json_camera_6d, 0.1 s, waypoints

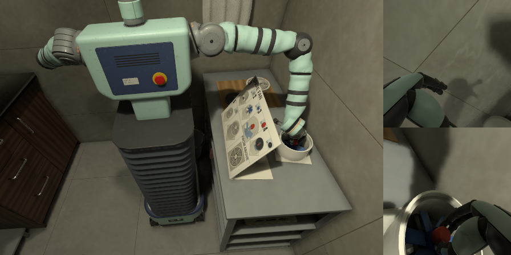R 487 68 924, 5 66 75, 93 -31 22, 19, tips 10 24 104, 19 56 105, 4 56 104. L -374 -391 1107, 4 67 74, 9 74 -67, 81, tips 13 10 103, 18 -89 104, 3 -89 105. Base. Camera 817, -4 -67 -74
{"right": {"position": [0.487, 0.068, 0.924], "rotation": [-0.375, -0.680, 0.630, 0.926, -0.311, 0.216], "gripper": 0.019, "thumb": [0.010, 0.024, 0.104], "index": [0.019, 0.056, 0.105], "middle": [0.004, 0.056, 0.104]}, "left": {"position": [-0.374, -0.391, 1.107], "rotation": [0.995, -0.092, 0.026, 0.086, 0.737, -0.671], "gripper": 0.081, "thumb": [0.013, 0.010, 0.103], "index": [0.018, -0.089, 0.104], "middle": [0.003, -0.089, 0.105]}, "base": [0.000, 0.000, 0.000]}

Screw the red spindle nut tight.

{"right": {"position": [0.487, 0.070, 0.925], "rotation": [-0.337, -0.691, 0.640, 0.941, -0.276, 0.198], "gripper": 0.020, "thumb": [0.012, 0.024, 0.104], "index": [0.018, 0.057, 0.105], "middle": [0.003, 0.056, 0.104]}, "left": {"position": [-0.373, -0.391, 1.106], "rotation": [0.995, -0.093, 0.025, 0.086, 0.738, -0.669], "gripper": 0.081, "thumb": [0.013, 0.010, 0.103], "index": [0.018, -0.089, 0.104], "middle": [0.003, -0.089, 0.105]}, "base": [0.000, 0.000, 0.001]}
